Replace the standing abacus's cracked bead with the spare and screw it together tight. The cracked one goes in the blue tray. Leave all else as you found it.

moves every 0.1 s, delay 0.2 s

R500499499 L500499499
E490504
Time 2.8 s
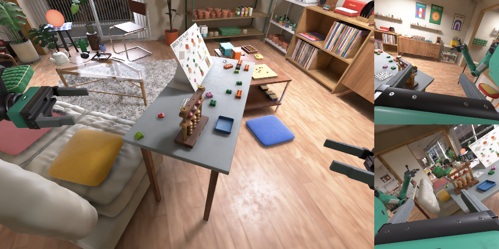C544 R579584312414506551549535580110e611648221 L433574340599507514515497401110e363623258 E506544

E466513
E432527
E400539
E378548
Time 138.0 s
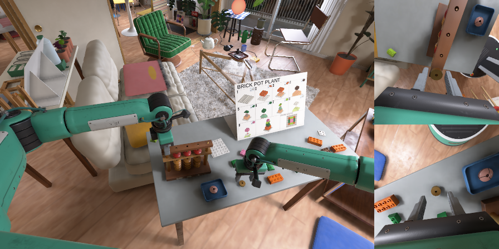C548 R560687339499600500400499494050e630597287 L478652353500600499540500408039e391590321 E507547

L499499499500446500500
L499499499500447501500
L500500499500447501500
L500499499501447500500
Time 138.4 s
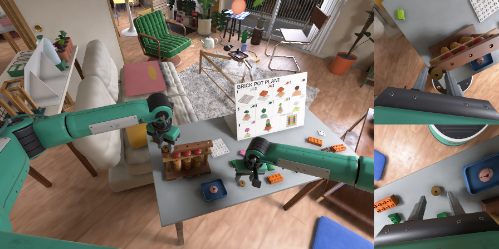C548 R560687339499600500400499494050e630597287 L478652353500600499594500466039e391595319 E507547

L500499499500447500500
L500499499500447500500
L500500499500447500500
L500500499500446500500e504511496
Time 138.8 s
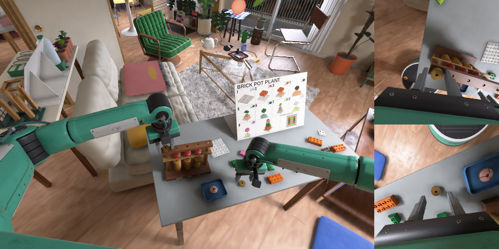C548 R560687339499600500400499494050e630597287 L478652353500600500590500544039e392601317 E507547

L499499500500447500500
L499499499500459500500
L500499499500480500500
hold
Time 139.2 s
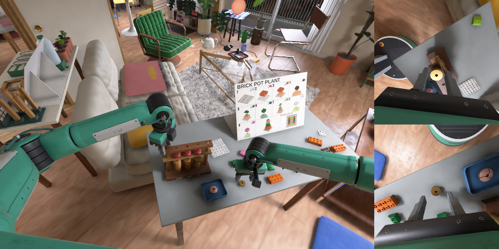C548 R560687339499600500400499494050e630597287 L478652353500600500531500595039e393606315 E507547

L500499499
L500499499500500500461
hold
hold
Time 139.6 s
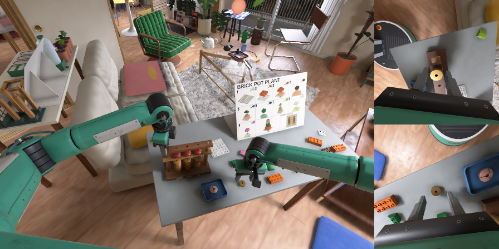C548 R560687339499600500400499494050e630597287 L478652353500600500514500599039e394607314 E507547

hold
L500499499500512500500
L500499499500534500500
L500499499500549500500
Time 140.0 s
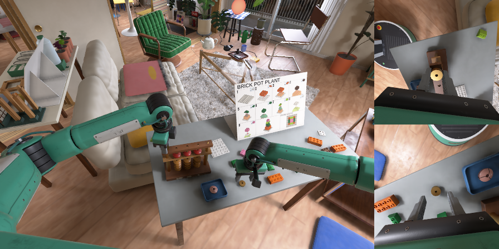C548 R560687339499600500400499494050e630597287 L478652353500600500513500599026e394607314 E507547

L500499499500553500500
L500499499500553500500
L500499498501553500500
L500499498501553500500
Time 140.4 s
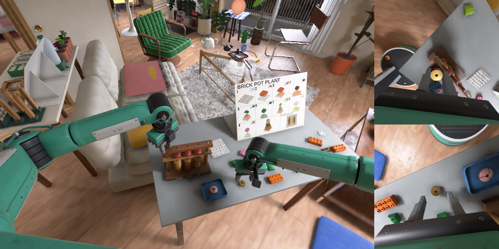C548 R560687339499600500400499494050e630597287 L478652353500600499570501572026e393603316 E507547

L500499499500554500500
L500499499500553500500
L500499498501553500500
L499499498500553500500
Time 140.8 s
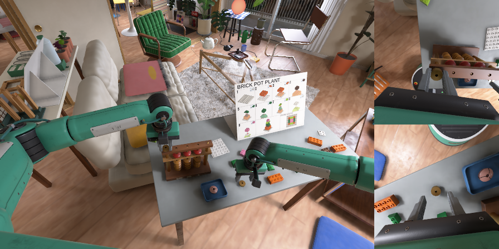C548 R560687339499600500400499494050e630597287 L478652353500600499600500500026e392598318 E507547

L499499499500553500500
L499499498500553500500
L499499498500554500500
L499499498500553500500e500487505
